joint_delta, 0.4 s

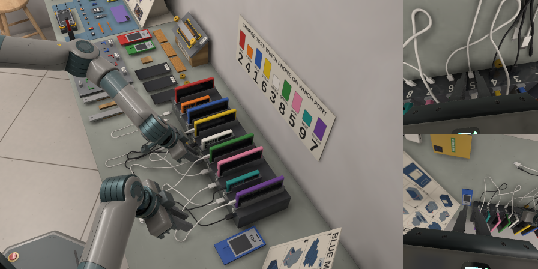R joints 59 68 -64 129 -127 78 -121, 579 -355 246, 50 1 -87, -1 100 1, 21. L joints 67 8 -98 73 -143 65 -98, 745 -24 38, 54 0 -84, 0 100 0, 26. Torso joints 843. Base. Camera 435 -801 1122, 26 60 -75, 92 -40 0

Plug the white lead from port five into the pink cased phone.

R494354481522434738818500 L539536510641513593547500 B500500500
